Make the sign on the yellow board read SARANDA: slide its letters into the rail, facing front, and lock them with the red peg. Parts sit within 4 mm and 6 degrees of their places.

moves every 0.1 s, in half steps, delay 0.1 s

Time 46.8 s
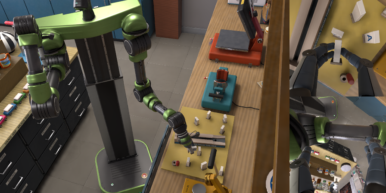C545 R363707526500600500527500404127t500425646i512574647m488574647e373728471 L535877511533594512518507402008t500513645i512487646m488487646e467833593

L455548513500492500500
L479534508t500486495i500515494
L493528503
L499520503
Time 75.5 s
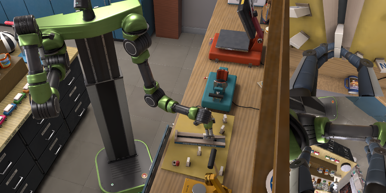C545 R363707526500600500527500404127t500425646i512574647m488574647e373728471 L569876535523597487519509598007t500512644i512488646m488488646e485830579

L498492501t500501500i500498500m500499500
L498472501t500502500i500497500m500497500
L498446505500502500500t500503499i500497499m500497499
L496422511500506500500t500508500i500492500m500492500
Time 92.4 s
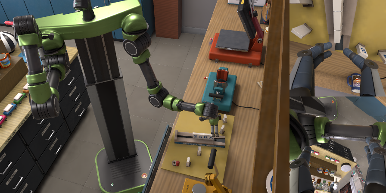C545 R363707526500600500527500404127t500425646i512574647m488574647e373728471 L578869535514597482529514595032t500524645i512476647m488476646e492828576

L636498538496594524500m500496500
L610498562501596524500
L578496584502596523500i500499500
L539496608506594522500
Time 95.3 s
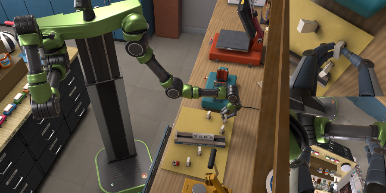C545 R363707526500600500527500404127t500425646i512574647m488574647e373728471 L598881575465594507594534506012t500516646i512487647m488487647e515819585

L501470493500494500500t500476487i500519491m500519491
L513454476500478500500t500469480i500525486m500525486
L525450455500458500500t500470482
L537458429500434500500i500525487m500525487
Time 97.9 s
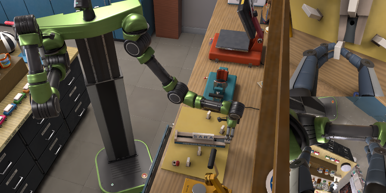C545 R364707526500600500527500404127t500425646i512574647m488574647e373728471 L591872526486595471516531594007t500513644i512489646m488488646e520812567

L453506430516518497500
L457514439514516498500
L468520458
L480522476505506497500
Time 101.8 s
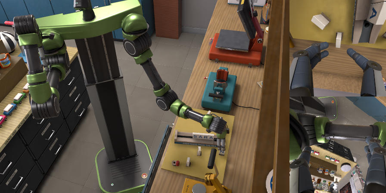C545 R363707526500600500527500404127t500425646i512574647m488574647e373728471 L582870512514598488533507594043t500531645i512470646m488470646e504819560

L497530499i500505500m500505500
L497544499t500496500
L498546501500498500500t500496500i500505500m500505500
L498536501t500496500i500505500m500505500
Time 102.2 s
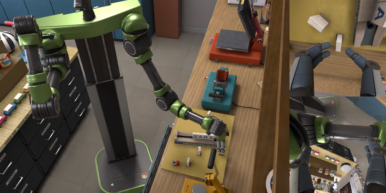C545 R363707526500600500527500404127t500425646i512574647m488574647e373728471 L582876512514598488533507594035t500527645i512475646m488475646e504819560

L498524501t500496500i500505500
L498512501t500496500i500505500m500505500
Lt500496500i500505500m500504500
Lt500496500i500505500m500504500
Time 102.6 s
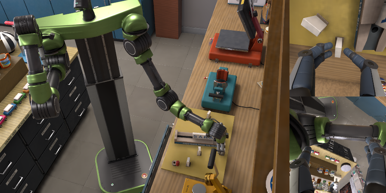C545 R363707526500600500527500404127t500425646i512574647m488574647e373728471 L582880512514598488532507595025t500522645i512481646m488480646e504819560

Lt500496500i500505500m500505500
Lt500496500i500505500
Lt500496500i500505500m500505500
Lt500496500i500505500m500505500
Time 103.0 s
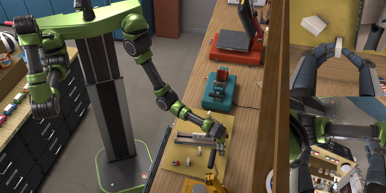C545 R363707526500600500527500404127t500425646i512574647m488574647e373728471 L582880512514598488532507595014t500517645i512486647m488485646e504819560

L499496503t500496500i500505500m500505500
L500482504t500499500i500501500m500501500
L503464512500498500500t500487495i500510496m500509496
L518444533498494501500t500475487i500519490m500518491
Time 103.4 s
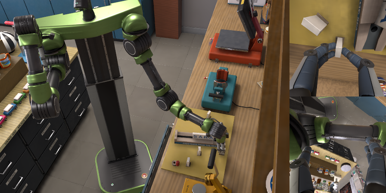C545 R363707526500600500527500404127t500425646i512574647m488574647e373728471 L582879512514598488532507595011t500516646i512488647m488487647e504819560

L535436559495488503500t500468480i500526485m500525486
L551450582492484502500t500470481i500525486
L558474592490482503500t500470482i500526486m500525487
L546498578492484502500t500471483m500526487
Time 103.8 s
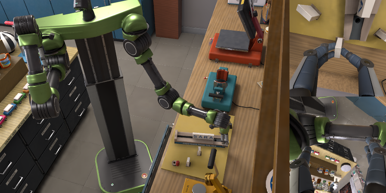C545 R363707526500600500527500404127t500425646i512574647m488574647e373728471 L588870522514598486525510596007t500513644i512489646m488488646e506819563

L532510551
L515512526497494499500
hold
L497500504
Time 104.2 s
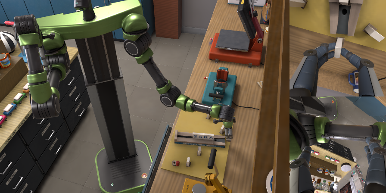C545 R364707526500600500527500404127t500425646i512574647m488574647e373728471 L594871530514598483519514597007t500513644i512489646m488488646e509819567

hold
hold
hold
hold
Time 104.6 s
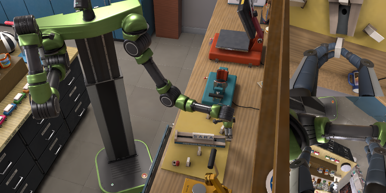C545 R363707526500600500527500404127t500425646i512574647m488574647e373728471 L594871530515598483518514597007t500513644i512489646m488488646e509820568

L496508502504498503500
L495516503504494505500
L487518504504494505500
L478514504
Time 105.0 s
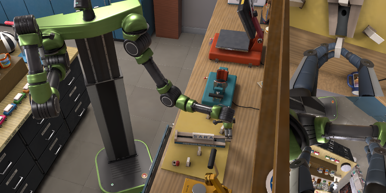C545 R363707526500600500527500404127t500425646i512574647m488574647e373728471 L594873531513598485516512598007t500513644i512489646m488488646e509819567

L461510508
L445506511
L429502514
L420498514
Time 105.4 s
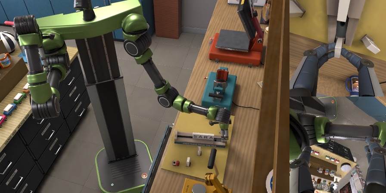C545 R363707526500600500527500404127t500425646i512574647m488574647e373728471 L587875532513598486515512598007t500513644i512489646m488488646e505821569

L419498512
L424498512
L435500512
L449498509i500527485m500526486
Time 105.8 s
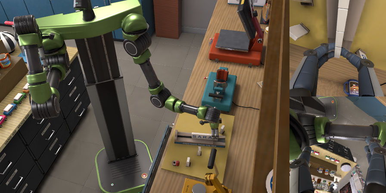C545 R363707526500600500527500404127t500425646i512574647m488574647e373728471 L573875534513598486515512598007t500513644i512489646m488488646e495827574

L470498506
hold
L495498503
hold
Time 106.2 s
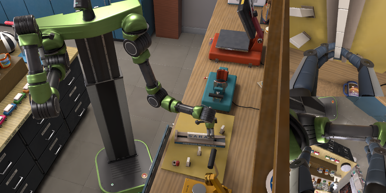C545 R363707526500600500527500404127t500425646i512574647m488574647e373728471 L568875535513598486515512598007t500513644i512489646m488488646e490829576

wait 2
L498500501t500478489i500521490m500520491
Lt500492497i500508497m500507497
L498482501497500495500t500501500i500499500m500499500
L497460504495500489500t500502500i500498500m500498500
L497432504488500479500t500502500i500497500m500497500
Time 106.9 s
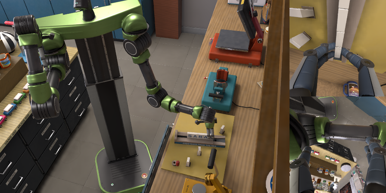C545 R363707526500600500527500404127t500425646i512574647m488574647e373728471 L568875535513598486515512598010t500515644i512488647m488487646e489829577

L494414505484500472500t500503500i500496500m500496500
L493416503485502474500t500513501i500486500m500487500
L496430500489504481500t500514501i500485500m500485500
L503458488497514493500
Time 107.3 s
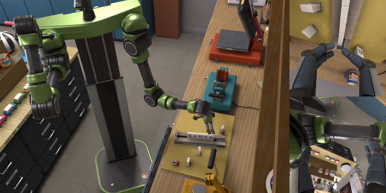C545 R363707526500600500527500404127t500425646i512574647m488574647e373728471 L568862535527594478518517597020t500520645i512482647m488482647e484831580

L512480470504530503500
L523494438511558513500i500497500
L532498411515584522500t500501500
L538498390518602527500
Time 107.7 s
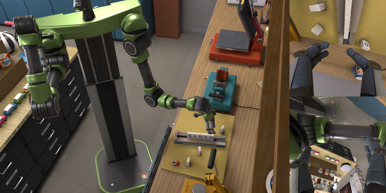C545 R363707526500600500527500404127t500425646i512574647m488574647e373728471 L569857530523594475534517593042t500530645i512471647m488470647e486830578

L541496382519608531500
L541496378518610527500
L540496376513610523500
L537498380511606517500
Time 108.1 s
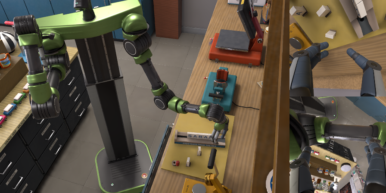C545 R363707526500600500527500404127t500425646i512574647m488574647e373728471 L576857510491598481580518558043t500531645i512470647m488470647e502821564

L533504389507596514500
L523522415504574509500
L514540442503550505500
L506550471501526502500
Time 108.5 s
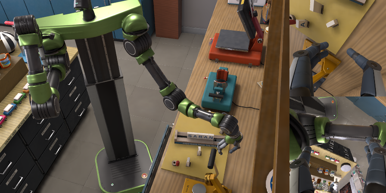C545 R363707526500600500527500404127t500425646i512574647m488574647e372728471 L582858490475597498597525506043t500531645i512470647m488470647e515807549

L502544490
L498530501
hold
hold
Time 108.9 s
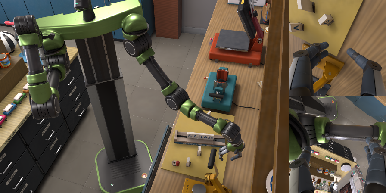C545 R363707526500600500527500404127t500425646i512574647m488574647e372728471 L583866487473596502596527495043t500531645i512470647m488470647e517803546

L496498502
hold
hold
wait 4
L495496504498492501500
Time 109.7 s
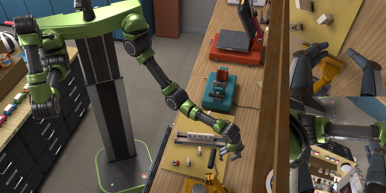C545 R363707526500600500527500404127t500425646i512574647m488574647e373728471 L583867487474596501596526495043t500531645i512470647m488470647e517804546

L493496508496482502500
L486498518493458503500
L481498525487434506500
L475500530483412506500
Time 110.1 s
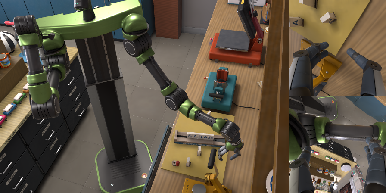C545 R363707526500600500527500404127t500425646i512574647m488574647e373728471 L581867488473596495596528509043t500531645i512470647m488470647e516805548

L472498534479400503500
L467500534479396502500
L467498534478394500500
L466498532478394495500
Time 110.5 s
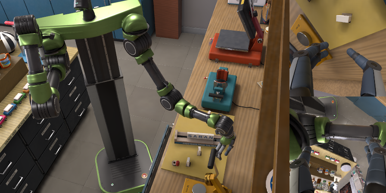C545 R363707526500600500527500404127t500425646i512574647m488574647e373728471 L577867493482593468575534557043t500531645i512470647m488470647e510814556

L466500532480394492500
L466500530483394488500
L465500528484394485500
L464500526485396483500
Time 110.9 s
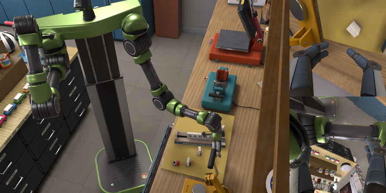C545 R363707526500600500527500404127t500425646i512574647m488574647e373728471 L572867498513588455529540587043t500531645i512470647m488470647e498823565

L464502526489398481500
L467506523493402481500
L472514520496412482500
L480522514498436487500
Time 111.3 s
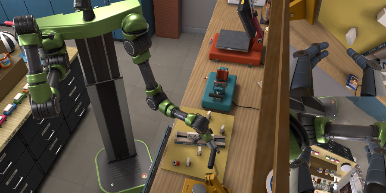C545 R363707526500600500527500404127t500425646i512574647m488574647e373728471 L567868502547582468479545587043t500531645i512470647m488470647e489827569

L489524510498460492500
L494518505500480496500
L497508504
L499502503500498500500
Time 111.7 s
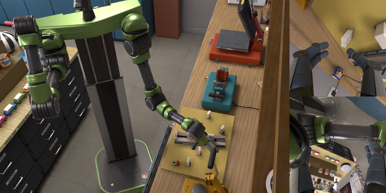C545 R363707526500600500527500404127t500425646i512574647m488574647e373728471 L565871504558579481461547579043t500531645i512470647m488470647e486828569

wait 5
L500498500
hold
hold
hold
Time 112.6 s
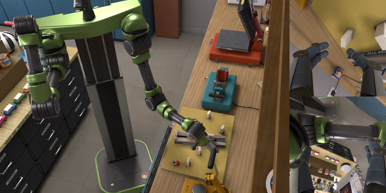C545 R363707526500600500527500404127t500425646i512574647m488574647e373728471 L565872503557580481461547579043t500531645i512470647m488470647e487828568

L501516502505500506500t500495500i500506500m500505500
L503532501511500513500
L504544500515500517500t500495500m500505500
L502546499516500519500t500495500i500506500m500505500
L502536499512500516500t500495500i500506500m500505500
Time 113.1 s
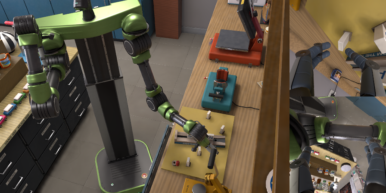C545 R363707526500600500527500404127t500425646i512574647m488574647e373728471 L566876503553584485458541581034t500526645i512475647m488474646e489826565

L500524500508500512500t500495500i500506500m500505500
L499512503t500495500i500506500m500505500
Lt500495500i500506500m500505500
Lt500495500i500506500m500505500
